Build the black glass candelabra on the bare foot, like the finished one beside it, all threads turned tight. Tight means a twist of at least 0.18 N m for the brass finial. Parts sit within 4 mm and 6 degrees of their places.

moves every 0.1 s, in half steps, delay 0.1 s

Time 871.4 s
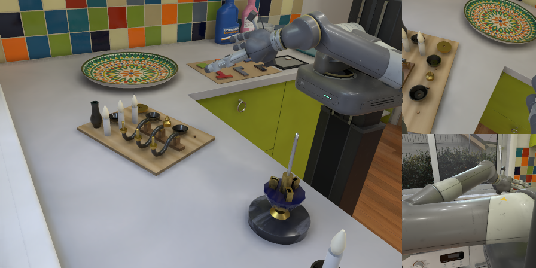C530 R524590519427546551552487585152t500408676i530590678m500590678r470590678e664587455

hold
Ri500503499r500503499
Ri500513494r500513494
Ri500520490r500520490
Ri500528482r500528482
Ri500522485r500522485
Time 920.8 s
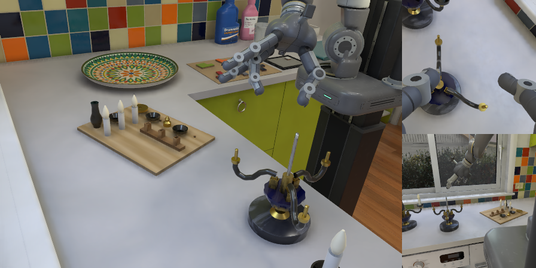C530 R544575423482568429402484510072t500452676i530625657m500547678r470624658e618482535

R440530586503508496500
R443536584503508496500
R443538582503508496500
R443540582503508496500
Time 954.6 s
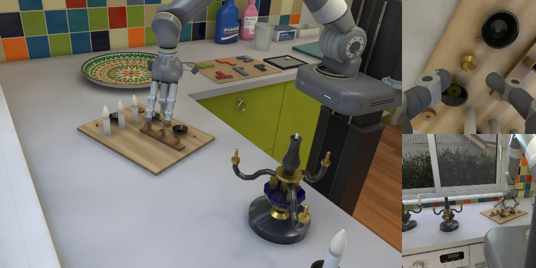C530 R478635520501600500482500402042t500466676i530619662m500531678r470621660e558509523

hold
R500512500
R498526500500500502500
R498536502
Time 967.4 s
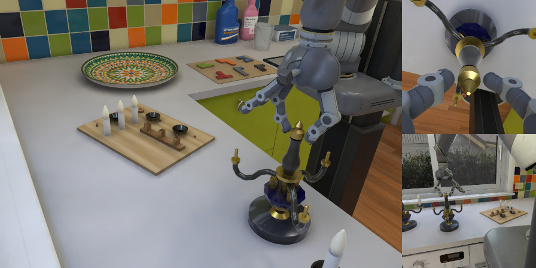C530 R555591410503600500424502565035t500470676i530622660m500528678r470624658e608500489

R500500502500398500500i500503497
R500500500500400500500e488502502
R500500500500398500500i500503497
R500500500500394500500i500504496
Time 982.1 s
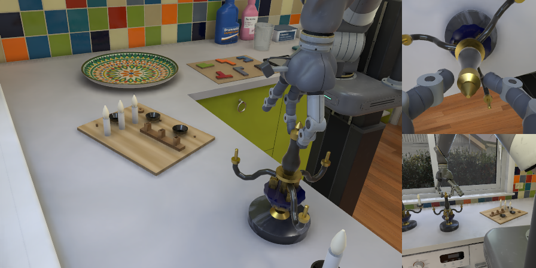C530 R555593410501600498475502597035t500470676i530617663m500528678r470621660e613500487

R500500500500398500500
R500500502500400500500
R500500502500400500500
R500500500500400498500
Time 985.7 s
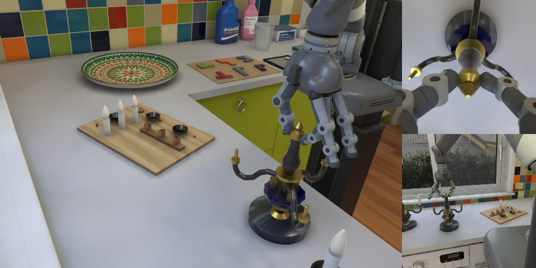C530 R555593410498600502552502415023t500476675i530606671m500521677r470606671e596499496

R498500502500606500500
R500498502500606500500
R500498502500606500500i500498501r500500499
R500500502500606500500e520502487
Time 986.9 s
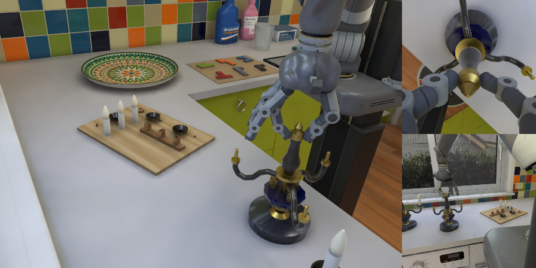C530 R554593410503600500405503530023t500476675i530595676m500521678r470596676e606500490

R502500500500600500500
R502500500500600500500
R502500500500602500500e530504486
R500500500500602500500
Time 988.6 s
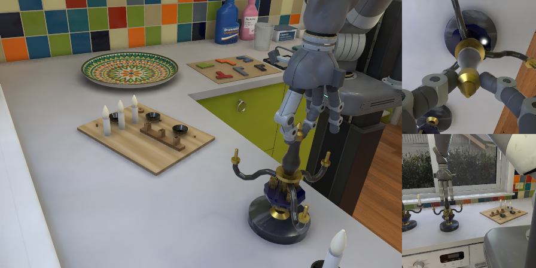C530 R555593410499600498577502564023t500476675i530594676m500521678r470596676e622503482

Rt500497500m500503500
Rt500496500m500504500
R500500500500496500500t500496500
R500500500500480500500t500498500i500507497m500504500r500507497
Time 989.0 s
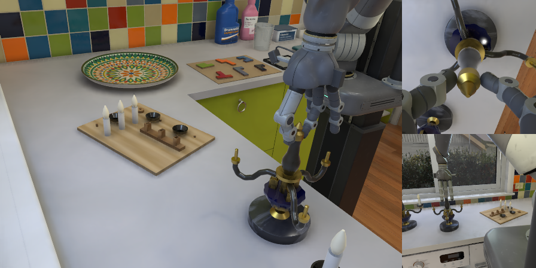C530 R555593410499600498578502563028t500473675i530594676m500524678r470596676e622504482

R498498502500462500500t500499500i500516491r500517490
R498498502500436500500t500499500i500517491r500517490
R500500500500412500500i500516490r500516489
R500500500500404500500i500513491r500514489
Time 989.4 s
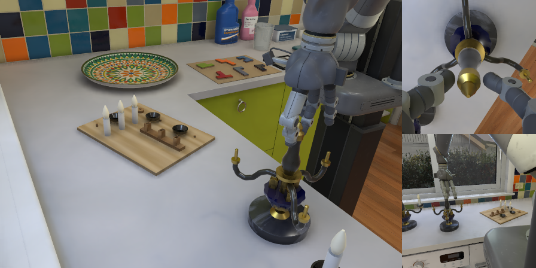C530 R555593410499600498556502583034t500471676i530607670m500528678r470609669e619502484

R500498500498404500500i500512491r500511491
R500498502498404500500i500509493
R500500502500404500500i500506495r500504497
R500500500500402500500
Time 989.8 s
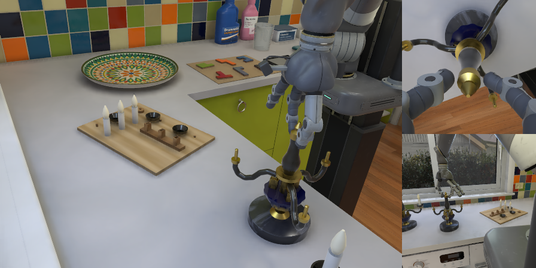C530 R555593410501600497485503599035t500470676i530622659m500528678r470623658e613500487

R500500500500402498500
R500498500500404498500
R498498500500404500500
R500500500500404500500
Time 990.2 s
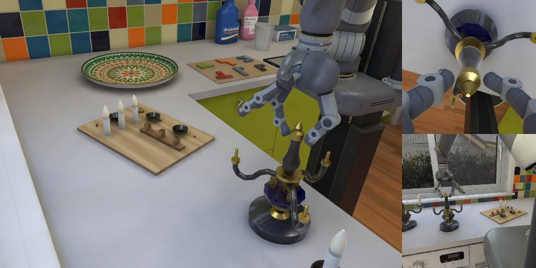C530 R555593410503600499421503562035t500470676i530625657m500528678r470625657e608500489

R500500500500404500500
R500500500500404500500
R500498500500404500500
R500498500500404500500
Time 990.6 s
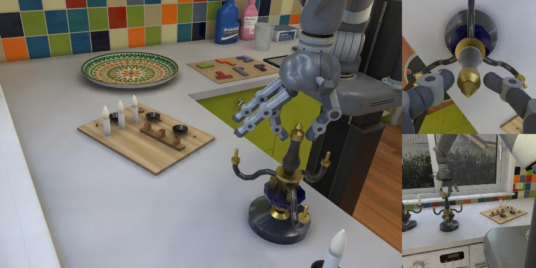C530 R555593410502600501400502492035t500470676i530625657m500528678r470625657e603499491

R500500500500404500500
R500500502500404498500e491500505
R500500502500402498500
R500500500500402500500
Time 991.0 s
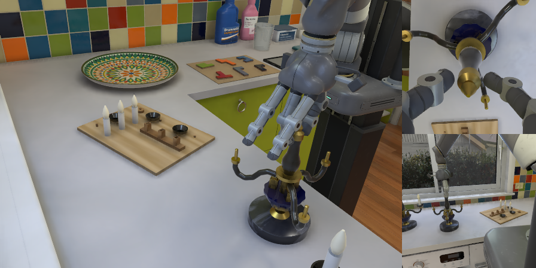C530 R555593410501600503432503427035t500470676i530625657m500528678r470625657e600499492

R500500500500404500500t500504500m500496500
R500498500500404500500t500511500m500488500
R500498500500410500500t500505499i500498502m500491498r500498502
R500500502500444500500t500502500i500501500m500498500r500500499
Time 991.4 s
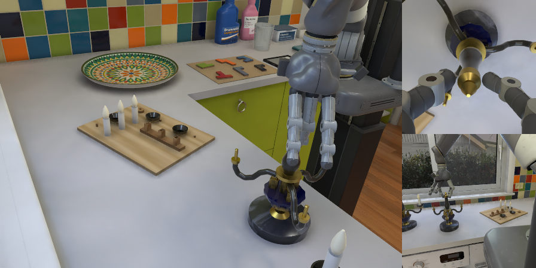C530 R555593410499600503501503400029t500473676i530625657m500525678r470625657e598499494

R500500502t500504498i500499501m500492497r500499501
Rt500513495i500496504m500478491r500496503
Rt500522491i500492507m500465484r500492506
Rt500522491i500491507m500465483
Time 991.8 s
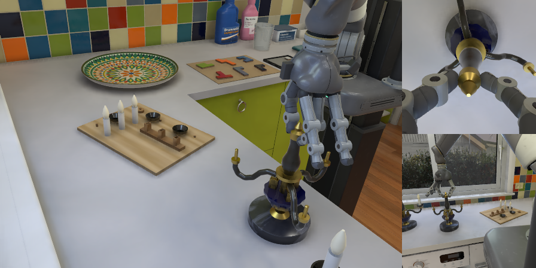C530 R555593410499600502525503403022t500476675i530623659m500521678r470624658e597499495

R500498502500504500500i500491507r500492506
R500498502500520500500i500492506r500492505
R500498502500540500500i500492505r500492505
R500498500500568500500i500494504r500492505
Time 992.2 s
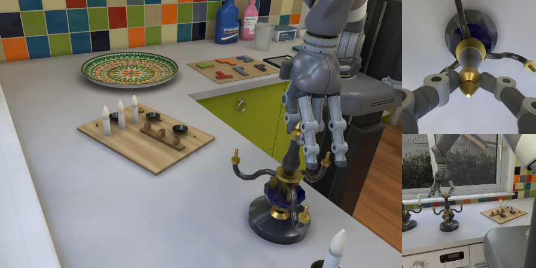C530 R555593410499600502519502402020t500478675i530613667m500520677r470613665e597499495

R500498500500590500500i500495503r500493504
R500498500500600500500i500494503r500493504
R500498502502602500500i500495503r500493504
R500498502502602500500i500495502
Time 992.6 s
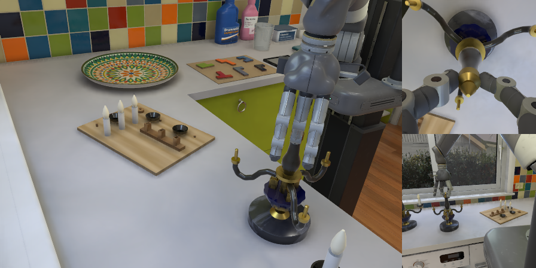C530 R555593410500600502457502410020t500477675i530605671m500520677r470604671e599499493

R500498500500602500500i500495502r500495503
R500498502500602500500r500495503
R500498500500600500500i500495502r500495503e522500491
R500498500500600500500
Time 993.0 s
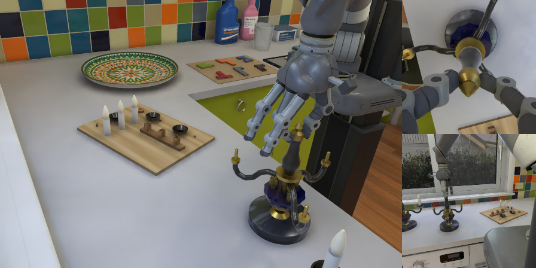C530 R555593410502600502406502466020t500477675i530599674m500520677r470598674e602499491

R500498500500602500500
R500498500500602500500
R500498500500602500500
R500498500500602500500
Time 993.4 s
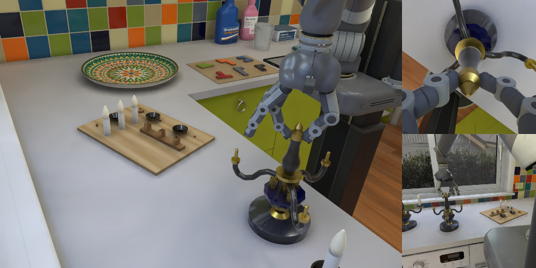C530 R555593410502600500409502542019t500477675i530596676m500520677r470595676e607499489

R500498500500602500500
R500498500500602500500
R500498502498602500500
R500498500498604500500e530506486
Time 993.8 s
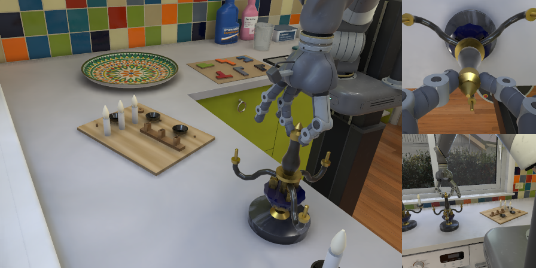C530 R555593410501600498464502593020t500477675i530596676m500520677r470595676e611500488

R500498500500596500500
R500498500500560500500
R502498500500522500500
hold
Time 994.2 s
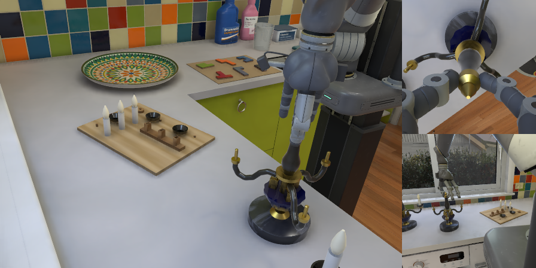C530 R554593410499600498527502596020t500477675i530596676m500520677r470595676e617501485

hold
R502500500500500500500
hold
hold
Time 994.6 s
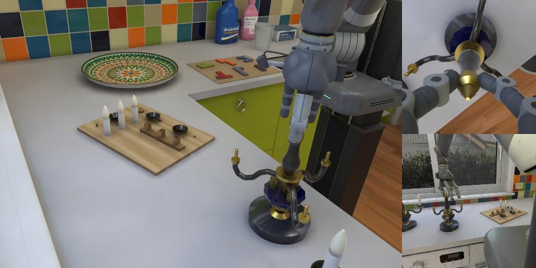C530 R554593411499600498530502595020t500477675i530596676m500520677r470595676e617501485

hold
R500500500500500500500
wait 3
Ri500499501m500468485
R504498499t500510496i500499500m500484494
R509498497498500498500t500499500i500501500m500500501
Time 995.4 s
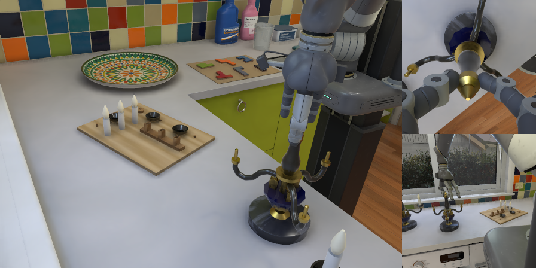C530 R554593410499600498530502595019t500477675i530595676m500520677r470595676e617501485

Rt500498500i500501500m500501500
Rt500497500m500502500
Rt500497500m500503499
R502500500500498500500t500495500i500509495m500505499r500510495
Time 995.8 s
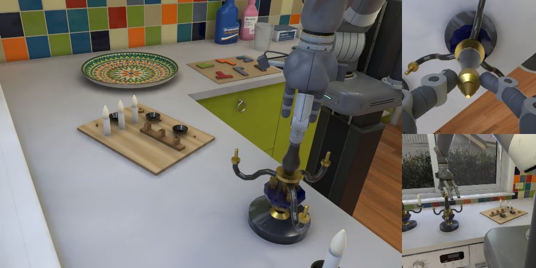C530 R555593410500600498530502595026t500474675i530596676m500524678r470595676e617501485

R500500502500488500500t500495500i500516491m500506499r500517491
R498500502500474500500t500497500i500521487m500504500r500520488
R498500500500458500500i500516489r500516489
R500500500500444500500t500503501i500514489m500497501r500515488
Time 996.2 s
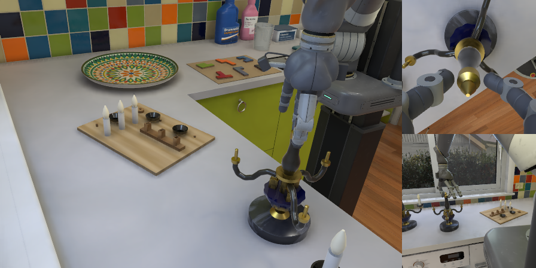C530 R555593410500600498516502599036t500470675i530613666m500529677r470612667e616501486

R500500502500438500500t500511501i500509492m500489501
R500498502500442500500
R498498500500464500500t500503499i500502498m500496499
R500500500t500509496i500496503m500486494r500497503
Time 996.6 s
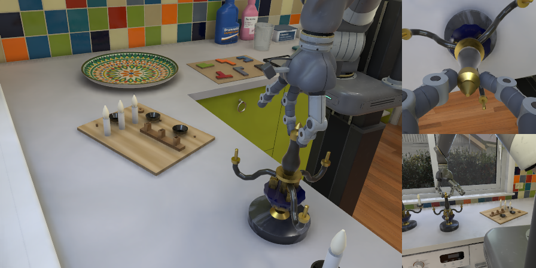C530 R555593410501600498473502596023t500476677i530624657m500522679r470624657e613500487

Rt500518492i500494505m500473487r500494505
Rt500523490i500492506m500466483r500492506
Ri500492506r500492506
R500496500498502500500t500523490i500492506m500467484r500492506
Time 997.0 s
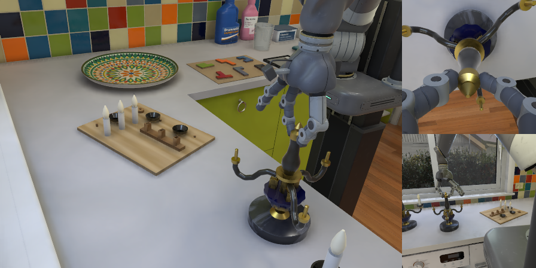C530 R554593410501600498471502596020t500477675i530618662m500520677r470617663e612500487

R500496500498518500500i500492505r500492505
R500496502500538500500i500492505r500492505
R500496502500564500500i500492505r500492505
R500496500500578500500i500493504r500492505
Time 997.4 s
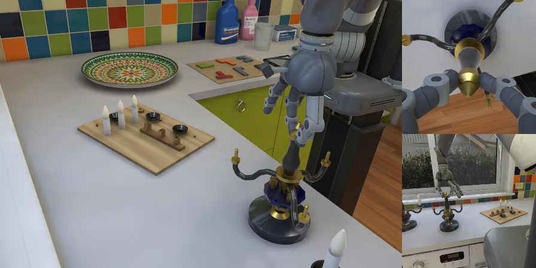C530 R555593410501600498492502600019t500477675i530608669m500520677r470608669e613500487

R502498500500552500500i500493504r500492504
R500498502500518500500i500493504r500491504
R500498502i500494503r500492504
Ri500494503
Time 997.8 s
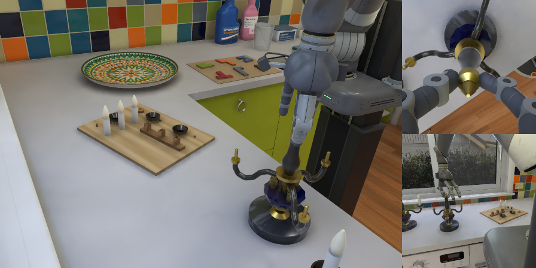C530 R555593410500600498522502598021t500477675i530600673m500521677r470598674e616501486

hold
R500498502498504500500
Rt500512496i500499500m500482493
R500498502500504502500t500499500i500502499m500499500r500501499
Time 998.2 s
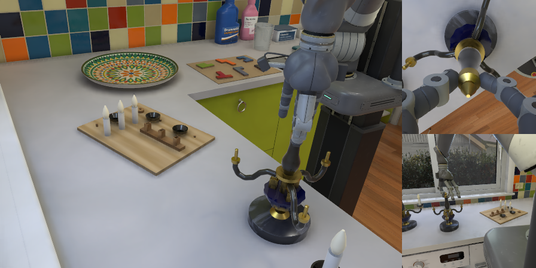C530 R554593410500600497522502598021t500477675i530596675m500521677r470594676e616501486

Rt500499500i500502499m500501500
R502500500t500498500m500503500
Rt500497500m500503500
R502500500t500492500i500508496m500508500r500509496
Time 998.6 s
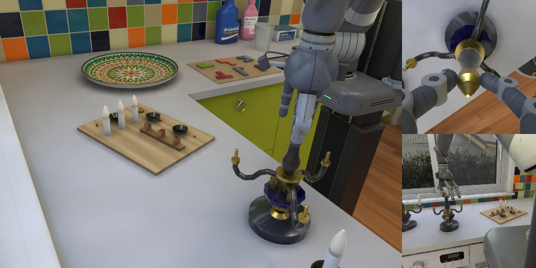C530 R554593410499600498523502597026t500474676i530597675m500523678r470595675e616501486

R502492500t500491500i500515492m500508500r500515492
R500480500t500494500i500516490m500506500r500521488
R498468502i500515490r500519488
R498460502500500498500i500512491r500514490
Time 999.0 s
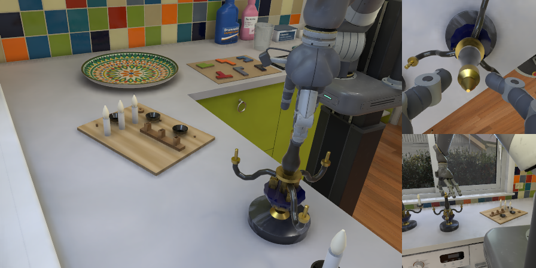C530 R555590410499600498523502597042t500466676i530611667m500531678r470612667e616500486

R500462500i500508494r500508493
R500474500i500506496
R500486500i500504497r500505496
R500494500i500504497r500503497
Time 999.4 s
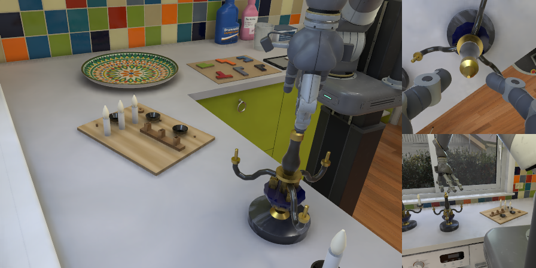C530 R555583410500600498523502597042t500466676i530622659m500531678r470619662e616499488

hold
Rr500505496
Rr500505496
R500510500t500503499i500499501m500497499r500506495
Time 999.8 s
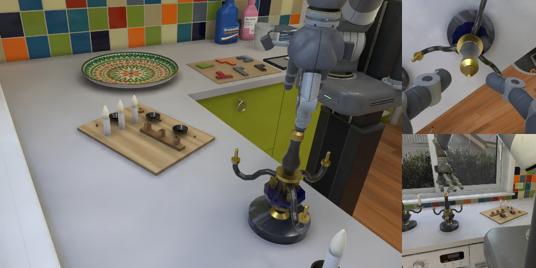C530 R555583410500600498523502597042t500466676i530625656m500531678r470620661e616499488

R500524500t500510497i500496504m500486496r500501499
R500534500t500504499i500499501m500495499r500501499
R500536500t500511497i500497503m500484496r500498502
R500530502t500498502i500502498m500506503r500503497
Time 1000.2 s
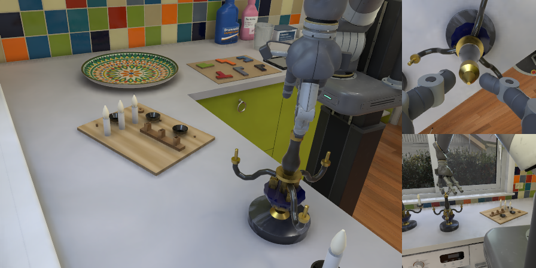C530 R555588410500600498523502597028t500472674i530623659m500523676r470622660e616500487

R500524502
R500516498m500510503
R500508498t500496501r500504496
Rt500498500m500501500
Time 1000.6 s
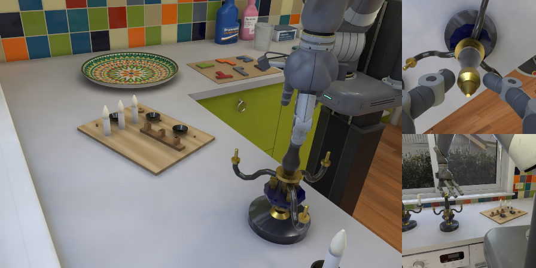C530 R555593410500600498523502597035t500471676i530625657m500528678r470622660e616501486

Rt500505500m500495500r500503497
Rt500512500m500488500
Rt500506500m500495500
Rt500507498i500497502m500490497r500502498
